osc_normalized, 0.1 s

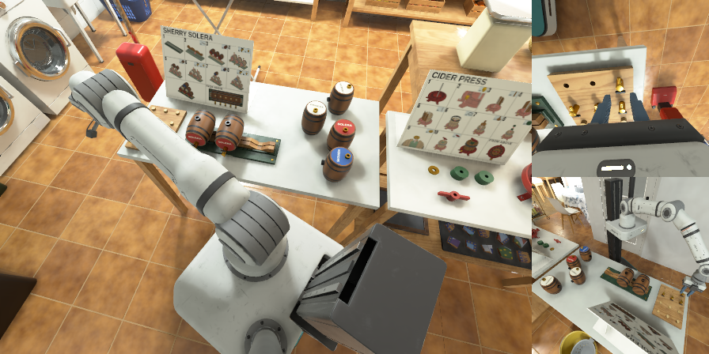R 789 -97 73, 7 -20 -98, 93 37 0, 34. Base. Head -55 61. Camera -39 96 833, 28 -40 -87, -82 -57 0

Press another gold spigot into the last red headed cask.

[-0.003, 0.008, -0.042, 0.000, 0.000, 0.000, 0.38, 0.000, 0.000, 0.000, 0.000, 0.000]
